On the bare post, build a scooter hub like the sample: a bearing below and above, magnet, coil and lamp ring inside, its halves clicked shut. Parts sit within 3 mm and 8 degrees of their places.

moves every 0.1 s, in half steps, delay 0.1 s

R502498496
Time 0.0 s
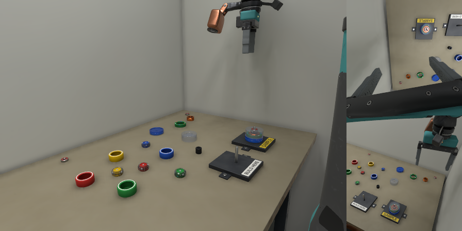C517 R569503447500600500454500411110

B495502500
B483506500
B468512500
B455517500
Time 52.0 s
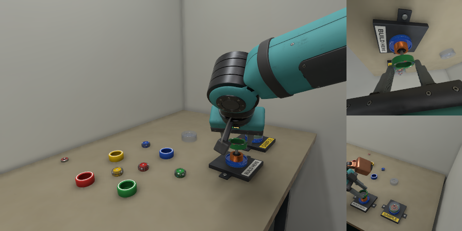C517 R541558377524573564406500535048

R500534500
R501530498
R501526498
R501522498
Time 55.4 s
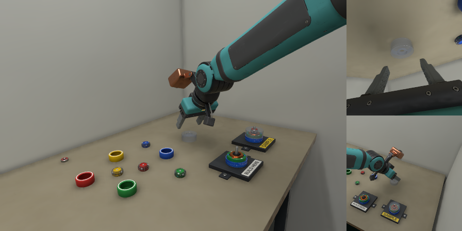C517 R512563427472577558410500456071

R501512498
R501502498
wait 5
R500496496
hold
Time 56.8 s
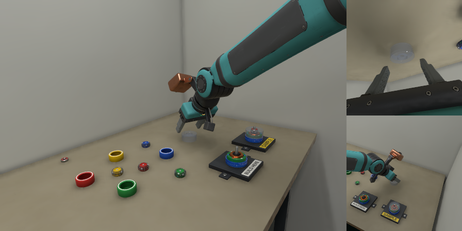C517 R512566426471576558411500455071

R501534498
R501532498
R501520498
hold
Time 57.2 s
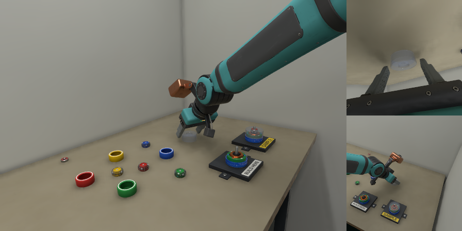C517 R512571426471576558411500455071

hold
R501498498503500499460
R501498498503500499460
R501498498500500500460
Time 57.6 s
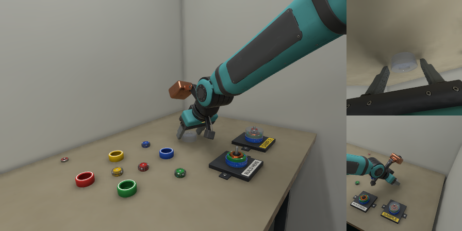C517 R512572426471576558411500455071

R501496498500500500500
hold
hold
R501498498500500500460
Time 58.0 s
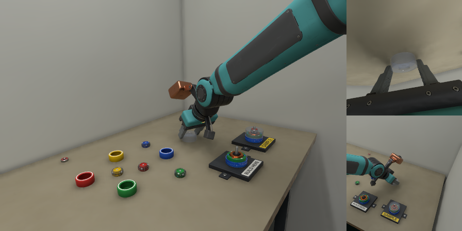C517 R512572426471576558411500455055

R501498498500500500490
R501498498500500500490
R501498498500500500490
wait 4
R501476498
R502454496
R505418489
R512396477
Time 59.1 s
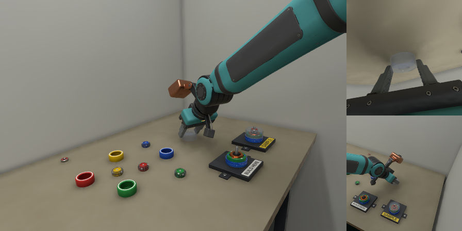C517 R512569427471576558411500455055

R529400447
R547420420502502501500
R562454394
R570478380500504500500
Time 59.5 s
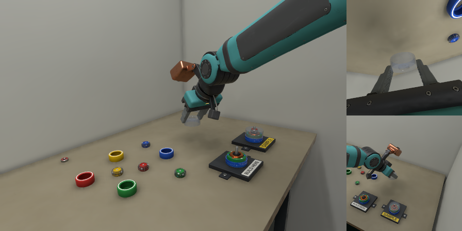C517 R515554420471576558410500455055

R572492374
R574498375
R574500375500502500500
R573500379
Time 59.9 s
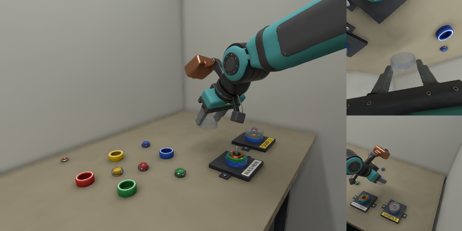C517 R526552400472576559410500457055

R566502389
R555504406498502499500
R538514436
R522522464
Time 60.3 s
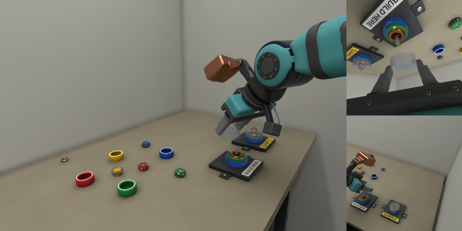C517 R537552382472576559409500458055

R510520487
hold
hold
R500500500
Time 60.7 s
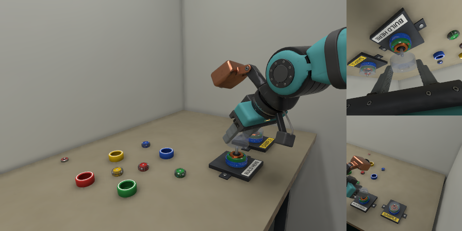C517 R540555377473576559409500458055

hold
hold
R502510501
R502522501
R502530501
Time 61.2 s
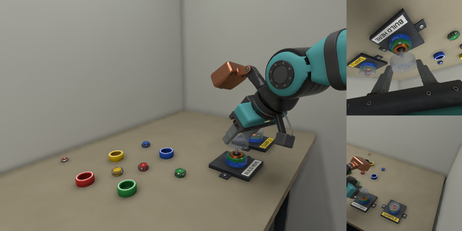C517 R540556377473576559409500458055

R500532500
R500530500
R500526500
R500524500
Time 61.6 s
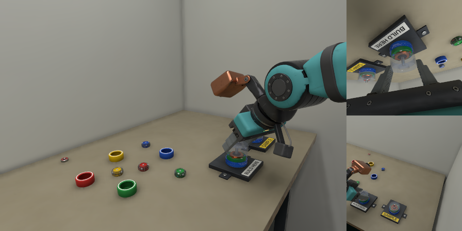C517 R540561377473576559409500458055

R503522499
hold
R502506501
hold
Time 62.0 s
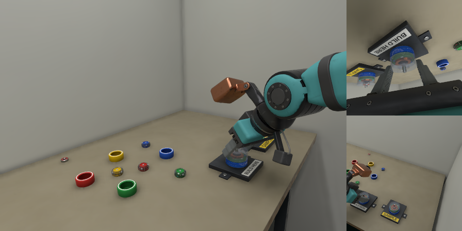C517 R540565377473576559409500458055

hold
R500508500
R500516500498500499500
R500524500496500498500
R500530500
hold
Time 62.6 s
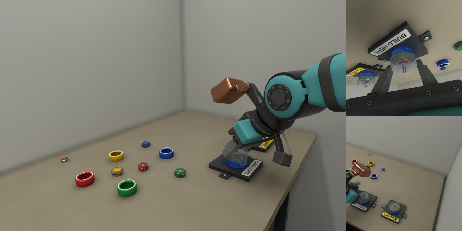C517 R540565377473576559409500458055

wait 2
R500518500
R502508501496500498500
R502500501
R502492501498500499500
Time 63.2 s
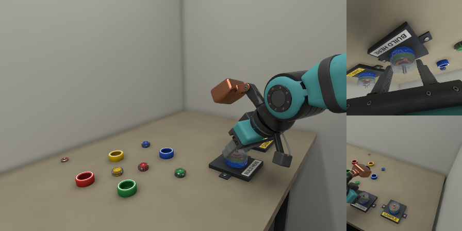C517 R540565377473576559409500458055

R500490500
hold
hold
hold
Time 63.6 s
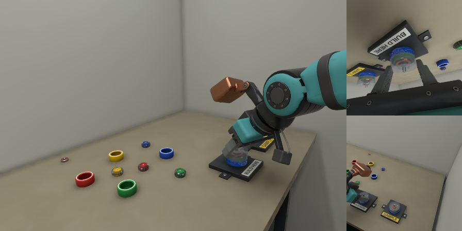C517 R540564377473576559409500458055

hold
R503498499
hold
R503504499
R502508501
hold
R500504500
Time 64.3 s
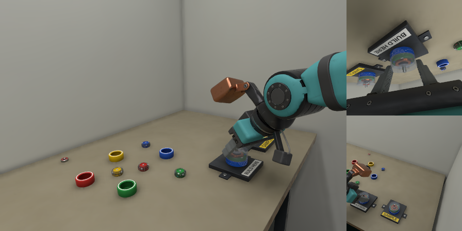C517 R540565377473576559409500458055

R501502498
hold
hold
R500502500500500500510
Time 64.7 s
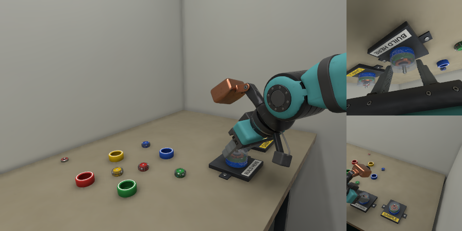C517 R540565377473576559409500458055

hold
hold
hold
R503498499
hold
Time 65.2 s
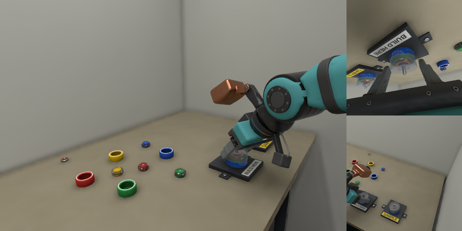C517 R540566377473576559409501458065

hold
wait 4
R501500503
hold
hold
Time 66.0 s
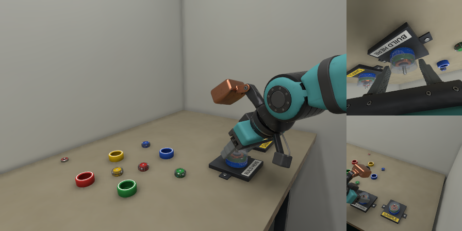C517 R540566377473576559409501458065

hold
hold
R502478501
R496458500
R471440503500494500500
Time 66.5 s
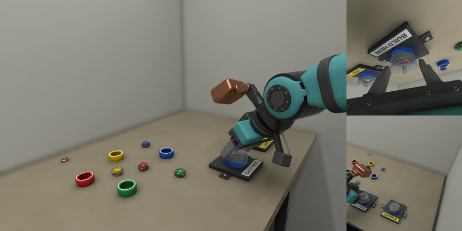C517 R540565377473576559409501458065

R439438507500488500496
R404454512499482502500
R378474516499478502500
R365490517501474503500
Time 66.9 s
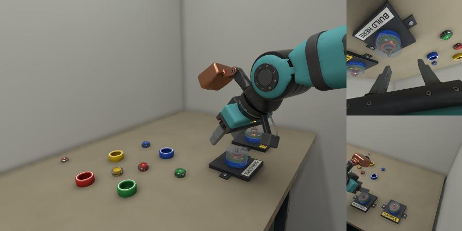C517 R530555379470576558412501453061

R358498518502472501495
R357500516501472503500
R355500515501472503500
R355500515501472503500
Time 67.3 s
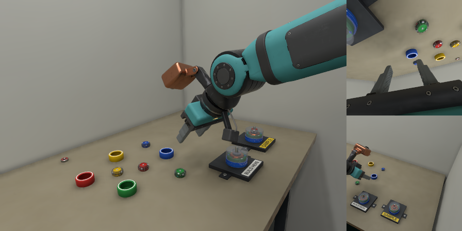C517 R507555382461576553420501440056

R357498516501472503495
R357498516501472503500
R359498517501472503500
R357498516501472503500
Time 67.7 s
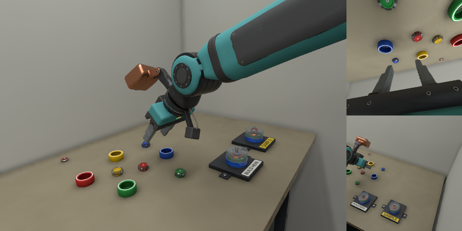C517 R483555385453575547430501429051

R357498516501472503495
R357498516501472503500
R358498514501472503497
R358498514500472504500
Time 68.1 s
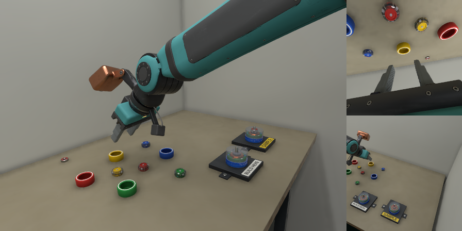C517 R460555388446575539442501419043

R357498516500472504500
R359498517501474503500
R359500517501474503496
R361508516501474503500
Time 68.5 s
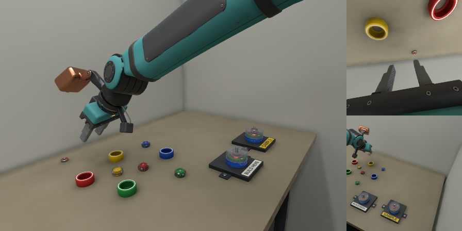C517 R436555390440574531455501411039

R368520514500474504500
R400542510499480502500
R439560507499488502500
R473562502
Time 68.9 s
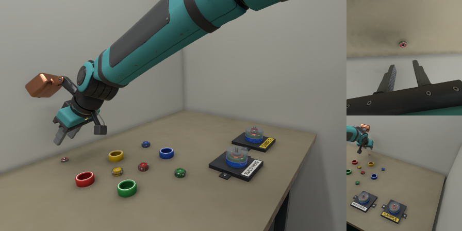C517 R416560393436574523467500406039

R491550501
R498530499
hold
hold
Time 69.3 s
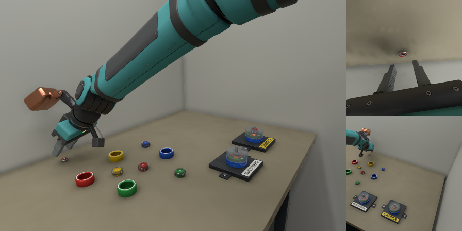C517 R414568393436573522468500405039

hold
hold
R501508498
R502520496502498501500
R502528496
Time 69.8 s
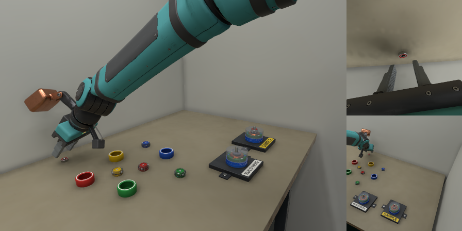C517 R414569393436573522468500405039

R502526496
R501516498500500500500
hold
hold
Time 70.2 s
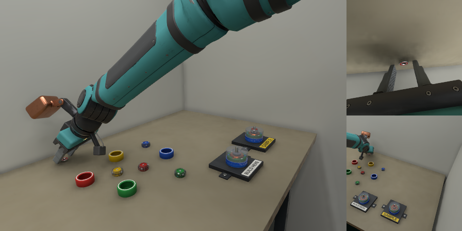C517 R414573393435573522469501405039

R503496499500500500492
hold
R503496499500500500492
hold
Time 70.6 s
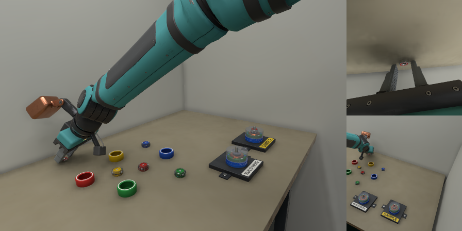C517 R414573393435573522469500405023

R501498498500500500492
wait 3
R501498498500500500492
hold
hold
R499496497
hold
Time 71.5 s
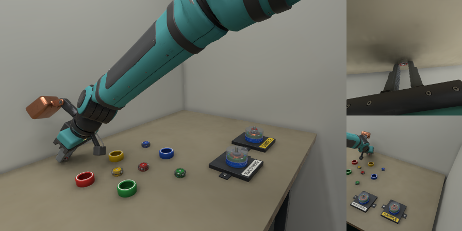C517 R414573393435573522469500405020

hold
hold
hold
R503478499
R503454497
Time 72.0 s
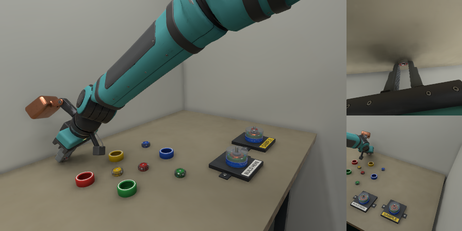C517 R414573393435573521469500405020

R510420496500502500500
R524398495500504500500
R555402493500510500500
R592418488502514501500
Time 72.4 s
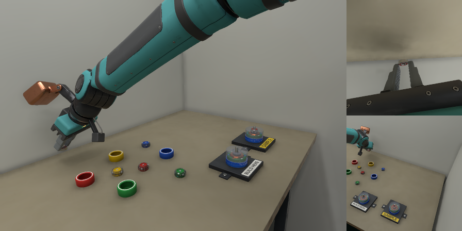C517 R416561392436573522468500405020

R621452486500520500500
R635476483500522500500
R641494483500524500500
R642500482500524500500
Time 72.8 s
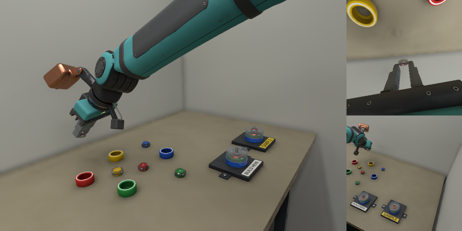C517 R434553390438573529458500409020

R644498482500524500500
R644498482501524498500
R644500482501524498500
R644500482501524498500
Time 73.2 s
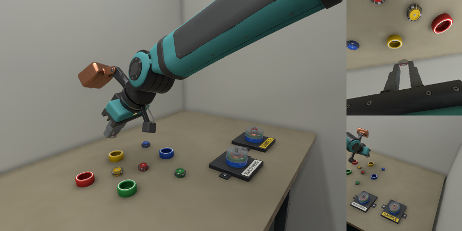C517 R458553387442573537446500416020

R644500482501524498500
R644498482501524498500
R643498484501526498500
R644498482498526499500
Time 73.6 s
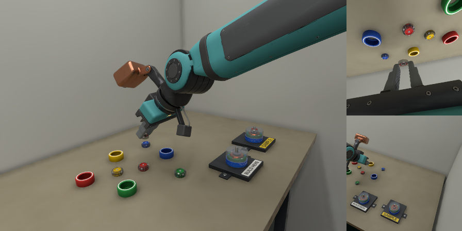C517 R481553384448573545435500424020

R646500483498526499500
R646500483500524500500
R645500485501524498500
R644500482501524498500
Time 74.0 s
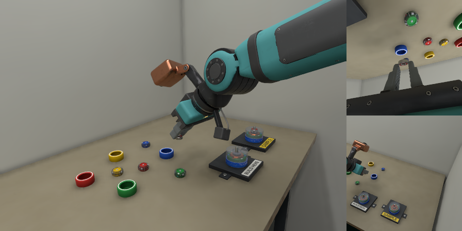C517 R504553381454573551425499434020

R643498484501524498500
R641498483501524498500
R628500484501522498500
R609504487499520497500
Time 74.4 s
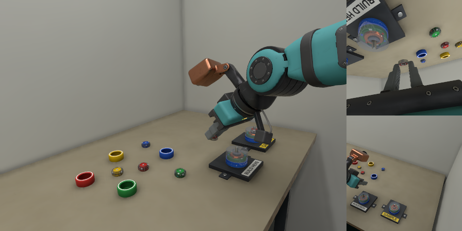C517 R527553378461573557417499444020

R575514492
R545522497499508497500
R520520500
R508512501
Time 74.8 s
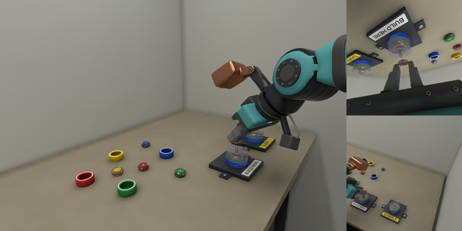C517 R539556377466573559413500450020

hold
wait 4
R501498503
hold
hold
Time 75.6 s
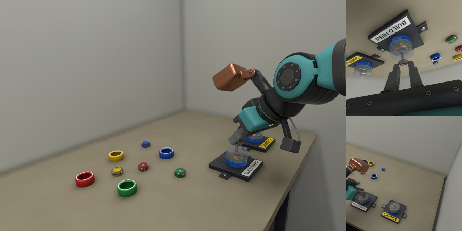C517 R540557377467573559413500450020

hold
R501506498
R501514498
R501520498
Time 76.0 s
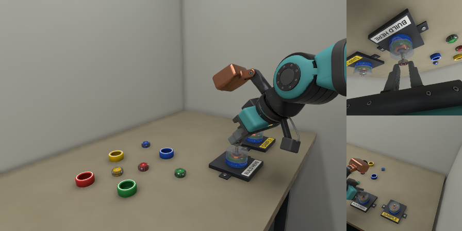C517 R540557377467573559413500450020

R502522501
R502522501
R502522501
hold
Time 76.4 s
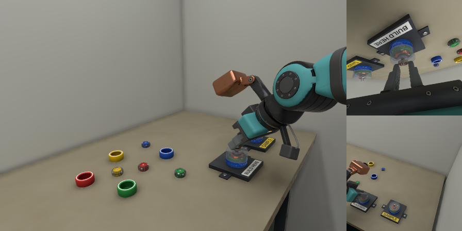C517 R540561377466573559413500450020

hold
hold
R502510501498500499511
hold
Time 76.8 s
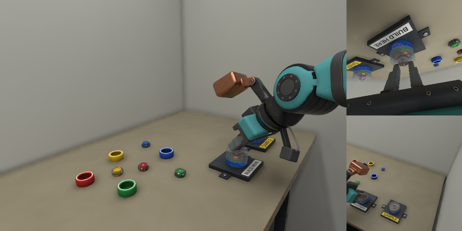C517 R540561377466572560413500450020

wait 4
R499500502
R499494502
R499488502
R499484502
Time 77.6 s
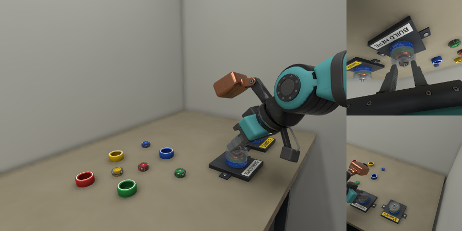C517 R540561377466573560413500450031

hold
hold
hold
R502498501500500500492
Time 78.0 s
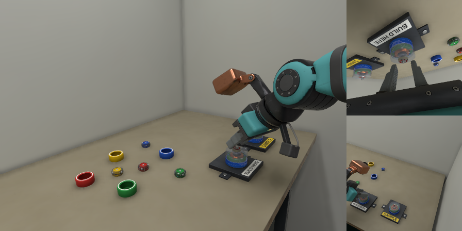C517 R540559377466573559413500450031

hold
R500498500500500500492
hold
R500500500
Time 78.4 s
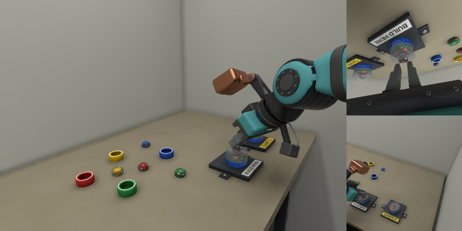C517 R540559377466573559413500450015

R502508501
R502516501498500499500
R502524501
R500528500498500499497
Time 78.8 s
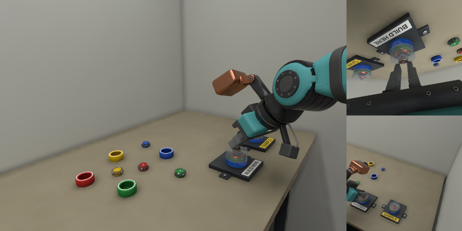C517 R539560377466573559413500450015

hold
R499524502496500498500
hold
hold
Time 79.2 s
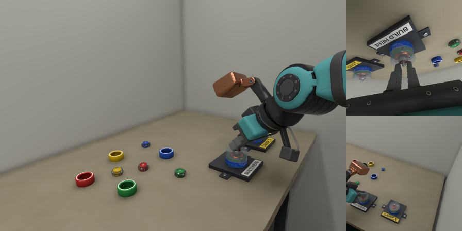C517 R540561377466573560413500450013

hold
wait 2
R501502503
R502486501496500498515
R504456495
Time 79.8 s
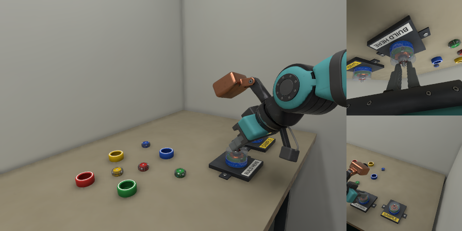C517 R540561377466573559413500450015

R506426490498500499530
R513406479
R515400474500500500523
R518410473
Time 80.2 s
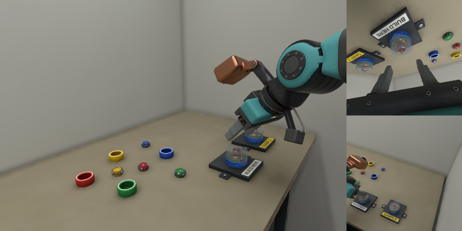C517 R541550375467574559413500450066

R515424476500500500507
R512442481
R508460486
R505476493
